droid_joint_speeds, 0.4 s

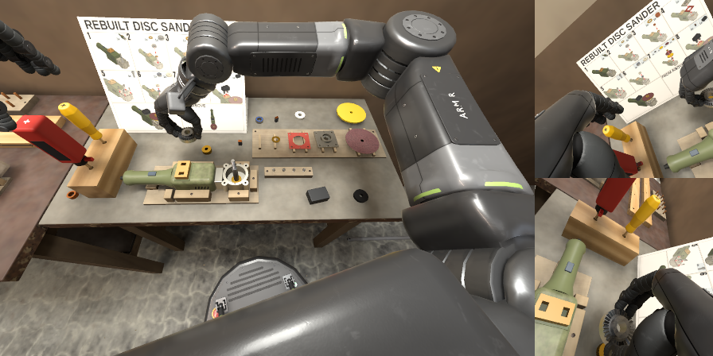R joints 104 22 -93 97 84 -54 20, 491 61 137, 1 0 -100, 51 86 1, 38, tips 15 17 125, 24 70 125, 6 71 125, -10 43 56, -22 42 51. L joints 105 55 -55 117 84 -102 49, 437 220 314, 0 0 -100, -98 18 0, 96, tips 15 12 123, 21 -106 124, 4 -106 125, -13 -107 122, -28 -104 102. Torso joints 219. Base. Head -17 53. Camera 118 -20 489, 47 -18 -86, -30 -95 4

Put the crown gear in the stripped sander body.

[0.15, 0.56, -0.02, 0.84, -0.07, -0.04, 0.33, 0.76, 0.000, 0.000, 0.000, 0.000, 0.000, 0.000, 0.000, 0.000, 0.000, 0.000, 0.000, 0.000, 0.000, 0.000, 0.000, 0.00, 0.00, 0.00, 0.00, 0.00, 0.00, 0.00, 0.00, 0.000, 0.000, 0.000, 0.000, 0.000, 0.000, 0.000, 0.000, 0.000, 0.000, 0.000, 0.000, 0.000, 0.000, 0.000, 0.000, 0.000, 0.000, 0.000, 0.00, 0.00]
